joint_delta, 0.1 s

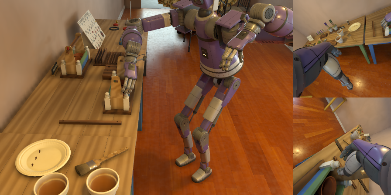R joints 104 28 -87 90 63 -45 -6, 601 17 941, 35 -8 -93, 37 93 6, 36, tips 11 23 124, 22 74 126, 4 73 125, -13 74 122. L joints 92 112 -36 116 106 -78 12, 343 442 1192, 0 0 -100, -100 0 0, 96, tips 15 12 123, 21 -106 124, 4 -106 125, -13 -107 122. Torso joints 433. Base. Camera 1213 1106 1663, -48 -70 -53, -83 55 1

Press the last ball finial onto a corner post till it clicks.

R546516502558510455551501t500500500i500500500m500500499r500500500 L500500502500501499500500 B500500500
